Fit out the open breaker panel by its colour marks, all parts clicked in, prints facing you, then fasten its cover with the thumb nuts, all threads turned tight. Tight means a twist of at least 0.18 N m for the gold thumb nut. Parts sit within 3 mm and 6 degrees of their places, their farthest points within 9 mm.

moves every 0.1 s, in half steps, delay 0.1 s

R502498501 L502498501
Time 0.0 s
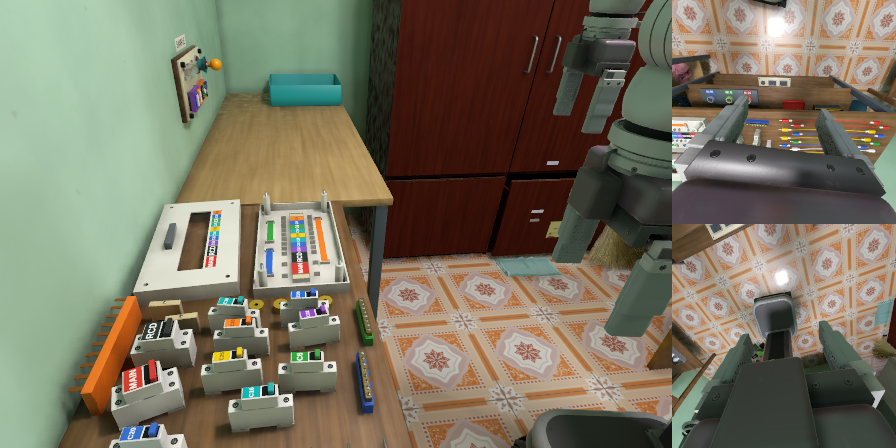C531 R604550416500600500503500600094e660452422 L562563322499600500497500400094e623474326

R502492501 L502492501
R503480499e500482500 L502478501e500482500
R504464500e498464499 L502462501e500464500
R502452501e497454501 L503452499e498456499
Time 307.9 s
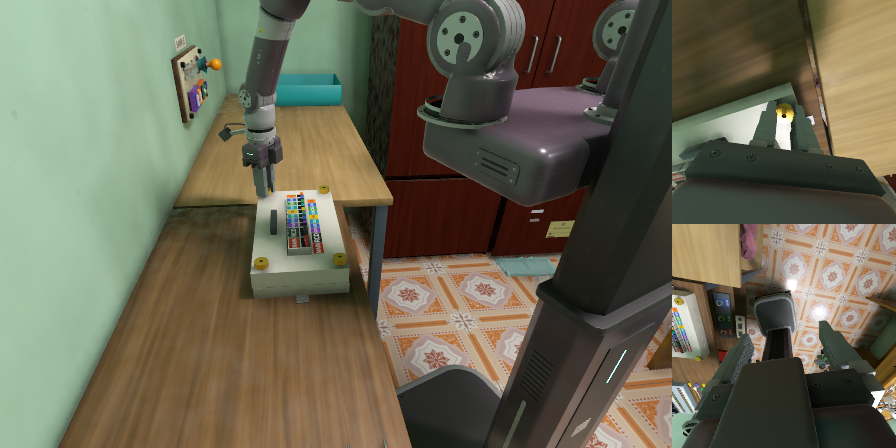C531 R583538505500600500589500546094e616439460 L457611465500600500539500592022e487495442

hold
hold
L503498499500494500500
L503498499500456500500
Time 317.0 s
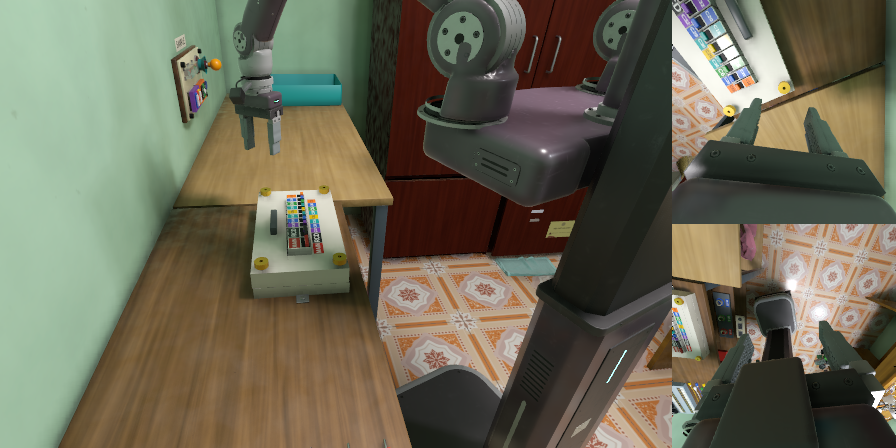C531 R583538505500600500589500546094e615439460 L457583465500600500411500545060e494474437

hold
hold
hold
hold
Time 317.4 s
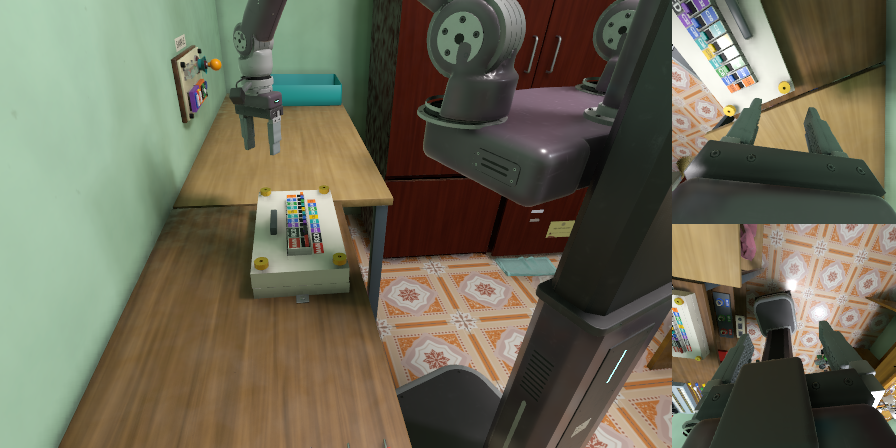C531 R583538505500600500589500546094e615439460 L457583465500600500411500545060e494474437

hold
hold
hold
hold
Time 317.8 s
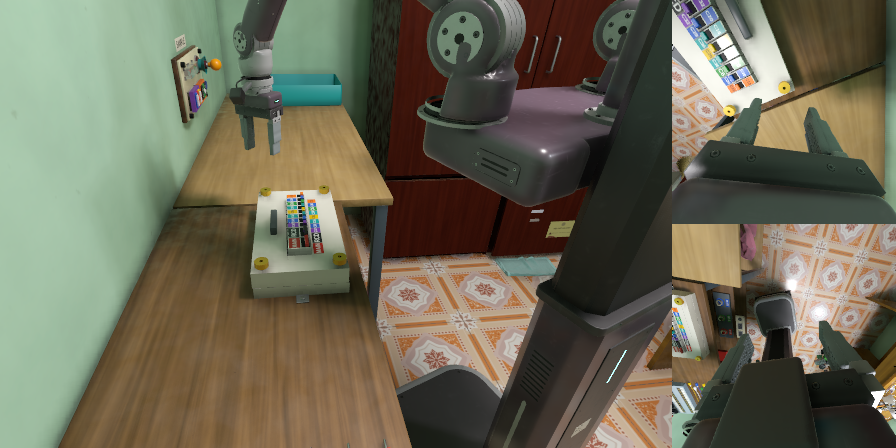C531 R583538505500600500589500546094e615439460 L457583465500600500411500545060e494474437

done
